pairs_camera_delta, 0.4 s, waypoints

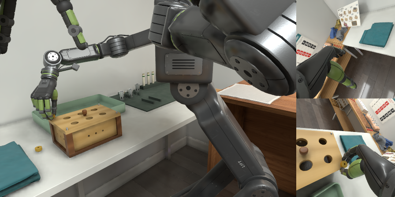R -374 62 838, 3 95 31, -6 31 -95, 21, tips 15 29 124, 24 66 125, 7 64 125, -10 40 66, -22 39 59. L -160 -81 321, 4 95 31, 99 -8 10, 96, tips 15 12 123, 21 -106 124, 4 -106 125, -13 -107 122, -28 -104 102. Base. Camera 1192, -3 -95 -31

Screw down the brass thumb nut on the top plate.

R: position x=+1 y=+0 z=+1 rotation rx=+1.3 ry=+23.0 rz=+7.4 grip=-18 thumb thumb_x=+1 thumb_y=+15 thumb_z=-4 index index_x=-1 index_y=-9 index_z=-1 middle middle_x=-1 middle_y=-5 middle_z=-2 ring ring_x=+0 ring_y=+0 ring_z=-3 little little_x=+1 little_y=+0 little_z=-3 | L: position x=+1 y=-1 z=+0 | base forward=+0 left=+0 turn_left=+0.0
